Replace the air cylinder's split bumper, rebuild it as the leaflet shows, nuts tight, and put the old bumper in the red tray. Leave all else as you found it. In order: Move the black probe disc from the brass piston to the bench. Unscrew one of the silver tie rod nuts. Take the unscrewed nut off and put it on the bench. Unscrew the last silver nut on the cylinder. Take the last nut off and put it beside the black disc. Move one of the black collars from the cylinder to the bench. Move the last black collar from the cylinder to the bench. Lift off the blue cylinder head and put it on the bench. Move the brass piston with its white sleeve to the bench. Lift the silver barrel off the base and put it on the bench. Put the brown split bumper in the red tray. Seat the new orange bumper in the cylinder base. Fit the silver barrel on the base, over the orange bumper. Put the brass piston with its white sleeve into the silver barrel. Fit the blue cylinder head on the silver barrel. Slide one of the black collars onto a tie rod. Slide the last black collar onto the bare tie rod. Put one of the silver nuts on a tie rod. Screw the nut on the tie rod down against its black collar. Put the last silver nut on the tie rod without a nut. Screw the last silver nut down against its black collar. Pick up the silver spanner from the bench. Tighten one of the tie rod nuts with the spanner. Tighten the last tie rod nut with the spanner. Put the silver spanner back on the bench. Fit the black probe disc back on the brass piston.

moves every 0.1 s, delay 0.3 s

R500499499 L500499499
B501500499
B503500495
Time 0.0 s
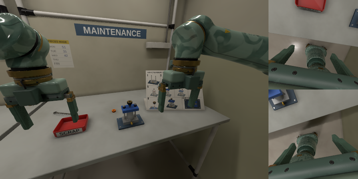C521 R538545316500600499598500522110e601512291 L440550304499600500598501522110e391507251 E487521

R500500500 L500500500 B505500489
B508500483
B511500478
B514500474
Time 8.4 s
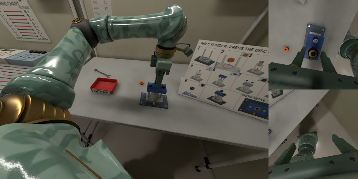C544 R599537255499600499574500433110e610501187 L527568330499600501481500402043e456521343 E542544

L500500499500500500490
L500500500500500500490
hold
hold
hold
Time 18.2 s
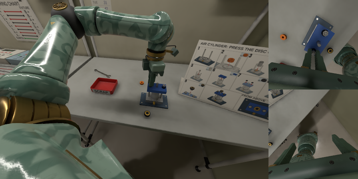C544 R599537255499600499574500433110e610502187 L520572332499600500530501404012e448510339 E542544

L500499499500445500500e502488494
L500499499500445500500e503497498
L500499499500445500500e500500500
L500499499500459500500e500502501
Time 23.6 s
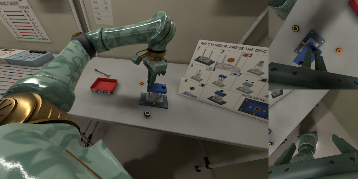C544 R599537254499600499574500433110e610502187 L519571332499600500452499587012e450529344 E542544

L500499500501441500500
L500499500501441500500
L500499500501441500500
L500499500501441500500
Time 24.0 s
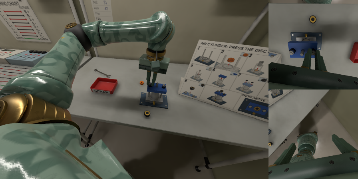C544 R599537254499600499574500433110e610502187 L519571332499600500402499519012e448522343 E542544

L500498500500441501500
L500498500500441500500e499480493
L500498500500442500500
L500498499500441500500
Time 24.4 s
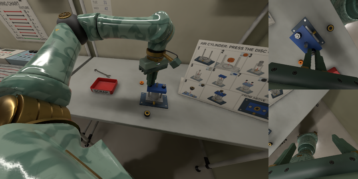C544 R599537254499600499574500433110e610502187 L519571332499600500423499437012e448516341 E542544

L500498499500441500500
L500498499500442500500
L500498499500441501500e503485493
L500498499500441501500e503492496
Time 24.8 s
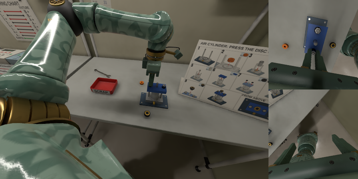C544 R599537254499600499574500433110e610502187 L519571332500600500499500400012e448508338 E542544

L500498499500441500500e501498499
L500498499500441500500e501498499
L500498498500442500500e501498499
L500498498500441500500e500500500
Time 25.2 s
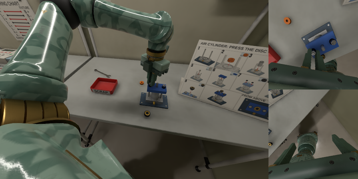C544 R599537254499600499574500433110e610501187 L519571332499600500568501427012e448504336 E542544

L500498498500456500500
L500498498500480500500
hold
hold
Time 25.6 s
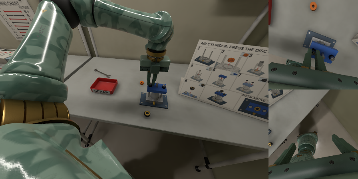C544 R599537254499600499574500433110e610502186 L519571332498600500600501508012e449503335 E542544

L500499499500500500500
hold
hold
hold
L500499499500500500500
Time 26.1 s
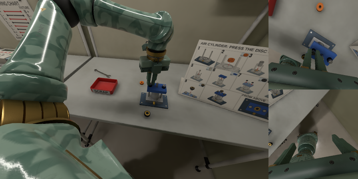C544 R599537254499600499574500433110e610502187 L519571332498600500599501513012e449503335 E542544

hold
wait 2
L500499499500501500510
L500499499500501500508
hold
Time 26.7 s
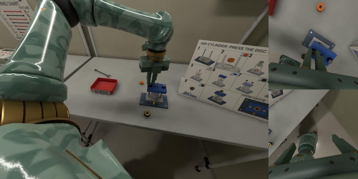C544 R599537254499600499574500433110e610502187 L519571332498600500599501514012e449503335 E542544

L499500500500518500500
L500499499500542500500
L500499499500556500500
L500499499500559500500
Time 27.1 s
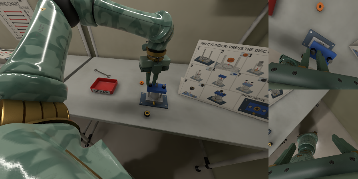C544 R599537254499600499574500433110e610502187 L519571332498600500599501511020e448504336 E542544

L499500500499559500500
L499500500499559500500
L500500500500559500500
L500500499500558500500
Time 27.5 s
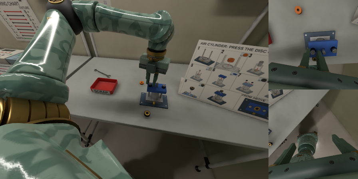C544 R599537254499600499574500433110e610502187 L519571332499600501576501435020e448512340 E542544

L499500499500558500500
L499500500500559500500
L499500500500559500500
L500500500500559500500
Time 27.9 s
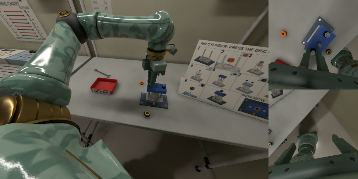C544 R599537254499600499574500433110e610502187 L520571332499600500500500400020e448519342 E542544

L500500499500559500500
L499500499500559500500
L499500500500559500500
L500500500500558500500
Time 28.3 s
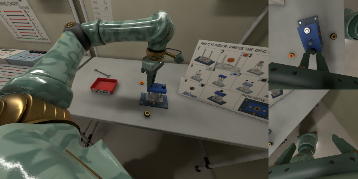C544 R599537254499600499574500433110e610502187 L519571332499600500423499436020e449526344 E542544

L500500500500559501500
L499499499500559501500
L499499499499559500500
L499500500499559500500e501510501
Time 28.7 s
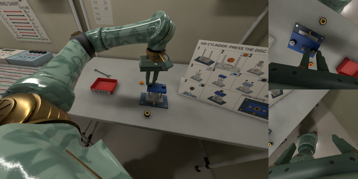C544 R599537254499600499574500433110e610502187 L520571332499600500402499518020e451533345 E542544

L500500500500559500500e500502500
L500500499500558500500e500500500
L500499499499558500500e500499500
L500500500499558500500e501501500
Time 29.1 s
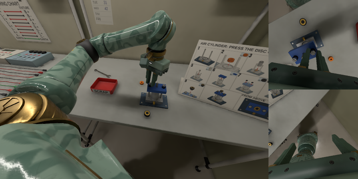C544 R599537254499600499574500433110e610501187 L519571332498600500451499587020e452537345 E542544

L500499500500542500500
L499500499500519500500
hold
hold
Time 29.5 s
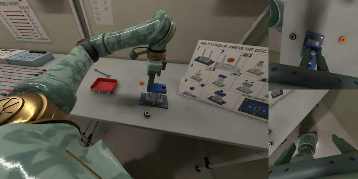C544 R599537255499600499574500433110e610502187 L520571332498600500531500595020e452538345 E542544

L500499500500499500480
hold
hold
hold
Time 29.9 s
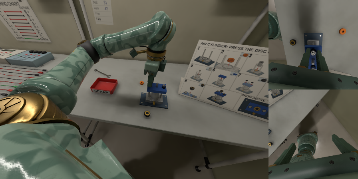C544 R599537255499600499574500433110e610502187 L519571332498600500539500592020e452538345 E542544

hold
L500499499500483499500
L500499499500459499500
L500499499501445500500
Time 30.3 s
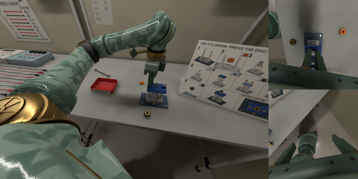C544 R599537255499600499574500433110e610502187 L519571332498600500539500592012e452538345 E542544

L500499500501441500500
L500499500501441500500
L500499500501441500500
L500499500501441500500
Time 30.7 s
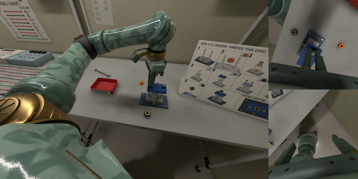C544 R599537255499600499574500433110e610502187 L520571332499600500469499595012e450532345 E542544

L500499500501441500500
L500499500500441500500
L500499500500441500500
L500499500501442500500
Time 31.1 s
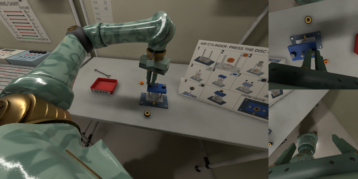C544 R599537255499600499574500433110e610502187 L519571332499600500407499537012e449524344 E542544

L500499500501442501500
L500499500500441501500
L500499500500441500500
L500498500500441500500
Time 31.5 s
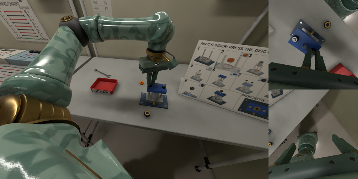C544 R599537255499600499574500433110e610502187 L520571332499600500412499453012e448518342 E542544

L500498499500441500500
L500498499501441500500e502479491
L500498499501441501500
L500498499500442500500
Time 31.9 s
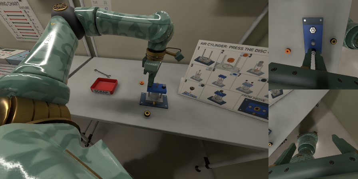C544 R599537255499600499574500433110e610502187 L520571332499600500479500402012e448511339 E542544

L500498499500441500500e501490495
L500498499500441500500e500498499
L500498499500441500500e500500500
L500498499500442500500e500500500
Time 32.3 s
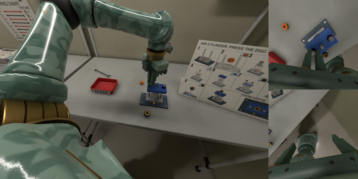C544 R599537255499600499574500433110e610502187 L519571332499600500562501421012e448504336 E542544

L500498498500442500500e500502501
L500498498500459500500
L500498498500482500500
hold
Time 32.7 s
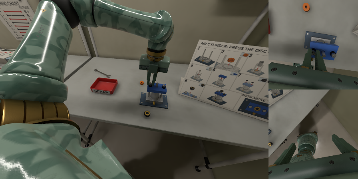C544 R599537254499600499574500433110e610502187 L519571332499600500599501486012e448504336 E542544

hold
L501498498500500500510
L501498498500500500508
L500499499500502500500
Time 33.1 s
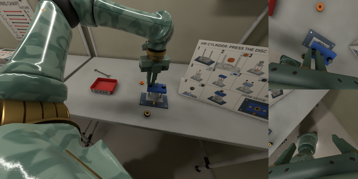C544 R599537254499600499574500433110e610502186 L519571332499600500599501513012e448503336 E542544

L499500500500518500500
L499500500500541500500
L499500500500555500500
L499500500500558500500
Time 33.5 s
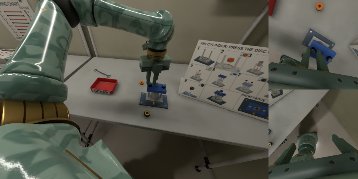C544 R599537255499600499574500433110e610502187 L520571332499600500600501509020e449503336 E542544

L499500500500559500500
L499500500500559500500
L499500500499559500500
L500500500499559500500
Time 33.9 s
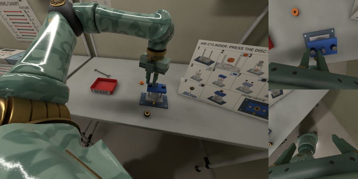C544 R599537254499600499574500433110e610502187 L519571332499600501569501428020e448512340 E542544

L500500500500559500500
L499500499500559500500
L499500499500559500500
L500500500500559500500
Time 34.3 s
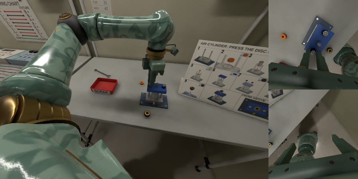C544 R599537254499600499574500433110e610502187 L519571332499600500489500401020e448519342 E542544

L500500500500559500500
L500500499500559500500
L499499499500559500500
L499499500500558500500
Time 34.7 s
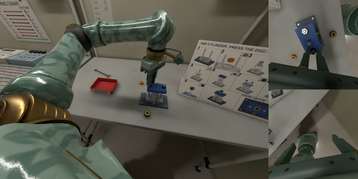C544 R599537254499600499574500433110e610502187 L519571332499600500417499445020e449527344 E542544

L499500500500558500500e506520502
L500501500500559500500
L500500499500559500500e504511501
L500500499500559500500e502502500
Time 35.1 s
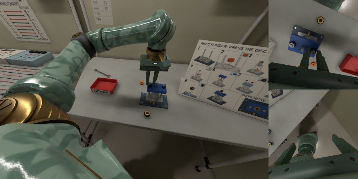C544 R599537255499600499574500433110e610502187 L519571332499600500404499528020e451534345 E542544

L499499499500559500500e500499500
L499499500499559500500e499500500
L500500500499559500500e500500500
L500500500500558500500e500500500
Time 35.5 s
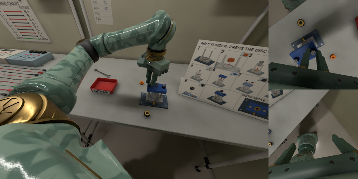C544 R599537254499600499574500433110e610502187 L519571332499600501460499592020e452537345 E542544

L499500499500542500500
L499499499500518500500
hold
L500499500500500500500
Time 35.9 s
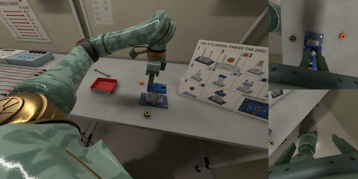C544 R599537254499600499574500433110e610502187 L519571332499600501532500595020e452537345 E542544

hold
L500500500500500500480
hold
hold
hold
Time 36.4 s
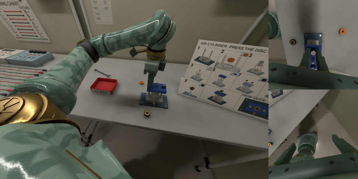C544 R599537254499600499574500433110e610502187 L519571332499600501539500592017e452537345 E542544

L500500500500499500500
L500500500500482500500
L500500499500459500500
L500500500500445500500
L500500500501442500500
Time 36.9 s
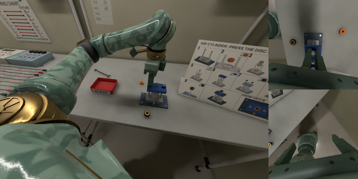C544 R599537254499600499574500433110e610502187 L519571332499600501536500593012e452536345 E542544

L500499500501441500500
L500499500501441500500
L500499500501441500500
L500499500501441500500
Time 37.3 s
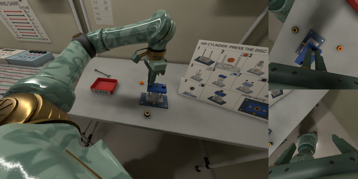C544 R599537254499600499574500433110e610502187 L520571332499600500459499591012e450529345 E542544

L500499500501442500500
L500499500501442500500
L500499500500441500500
L500499500500441500500
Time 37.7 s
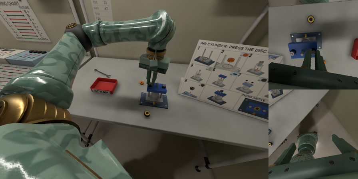C544 R599537254499600499574500433110e610502187 L519571332499600500404499527012e449522343 E542544

L500499500501441500500
L500499500501442500500e499480493
L500499500500441500500
L500499499500441500500
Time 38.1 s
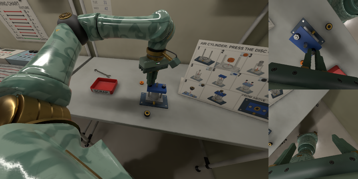C544 R599537254499600499574500433110e610502187 L519571332499600500418499443012e448515341 E542544

L500499499500442501500
L500499499500441501500
L500499499500441500500e502486493
L500499499500441500500e501494497
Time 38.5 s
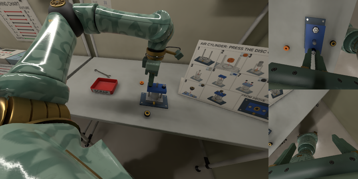C544 R599537255499600499574500433110e610502187 L520571332499600500490500400012e448507338 E542544

L500499499500442500500e501500500
L500499499500441500500e501499499
L500499499501441500500e501498499
L500499499501442500500e500498499
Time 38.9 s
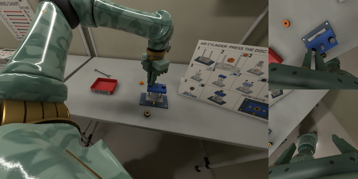C544 R599537255499600499574500433110e610502187 L519571332499600500570501428012e448504336 E542544

L500499499500458500500
L501499499500481500500
hold
hold
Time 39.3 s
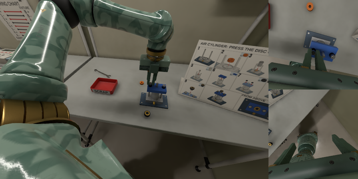C544 R599537255499600499574500433110e610502187 L519571332499600501600501504012e449503335 E542544

L500499499500500500500
hold
hold
hold
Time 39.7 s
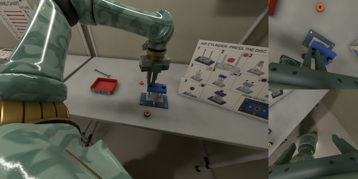C544 R599537254499600499574500433110e610502187 L519571332499600501599501514012e449502335 E542544

hold
L500499499500500500500
hold
hold
hold
L500499499500500500510
L500499499500500500508
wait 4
L499500500500511500500
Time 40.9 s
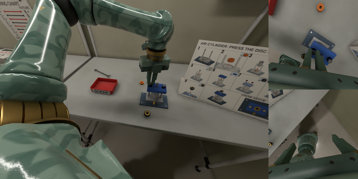C544 R599537254499600499574500433110e610502187 L519571332499600501599501514020e449502335 E542544

L500500500500533500500
L500500499500551500500
L500500499499558500500
L499499500499559500500
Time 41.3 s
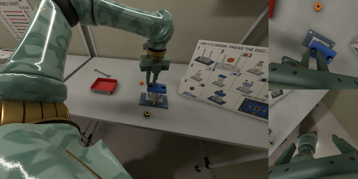C544 R599537254499600499574500433110e610502187 L519571332499600501600501493020e448504336 E542544

L499499500500559500500
L499500500500559500500
L500500500500559500500
L500500500500559500500
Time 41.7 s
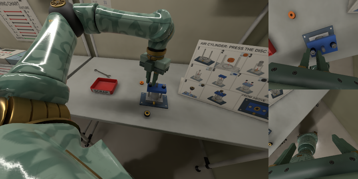C544 R599537254499600499574500433110e610502187 L519570332499600500559501419020e448512340 E542544

L499500499500559500500
L499500499500559500500
L500500500500558500500
L500500500500558500500
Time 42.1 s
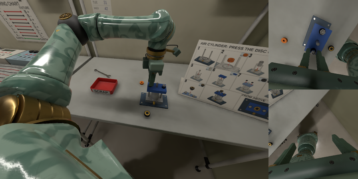C544 R599537254499600499574500433110e610502187 L519570332499600500476500403020e448520342 E542544

L499500499500559500500
L499500499500559500500
L499500500500559501500
L500500500500559501500
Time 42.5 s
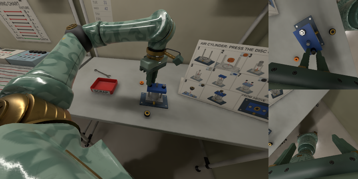C544 R599537254499600499574500433110e610502187 L519571332499600500410499456020e449527344 E542544

L500500499500558500500
L499500500500559500500
L499499500499559500500e503512501
L500499500499559500500e502504500
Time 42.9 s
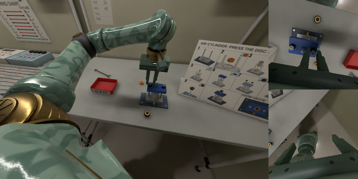C544 R599537254499600499574500433110e610502187 L519571332499600501409498541020e451534345 E542544

L500500499500559500500e500501500
L500500499500558500500e500500500
L500500499499559500500e500500500
L500499500499550500500
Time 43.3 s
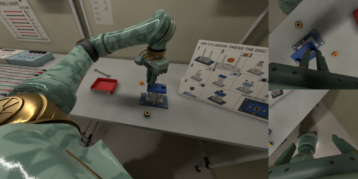C544 R599537255499600499574500433110e610502187 L519571332499600501472499596020e452537345 E542544

L499499499500527500500
L499500499500509500500
hold
hold
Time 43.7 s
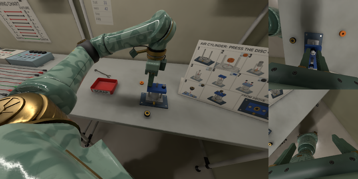C544 R599537255499600499574500433110e610502187 L519571332499600500538500592020e452538345 E542544

L500499500500499500480
hold
hold
hold
